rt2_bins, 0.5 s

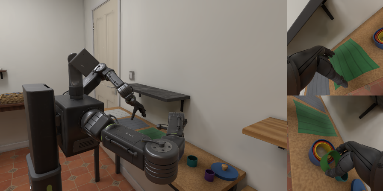R 429 -302 92, -1 0 -100, 84 54 -1, 59, tips 13 5 105, 17 77 106, 3 77 106, -10 73 102, -23 74 91. L 415 -24 171, 0 0 -100, -100 0 0, 81, tips 13 10 103, 18 -89 104, 3 -90 105, -11 -90 102, -24 -88 86. Base. Camera -204 -803 519, 63 75 -20, 77 -64 3

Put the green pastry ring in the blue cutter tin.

0 135 153 126 127 127 111 114 127 128 127 128 128 128 128 128 128 128 128 128 128 128 128 128 128 128 128 128 128 0 128 128 128 128 128 128 128 128 128 128 128 128 128 128 128 128 128 128
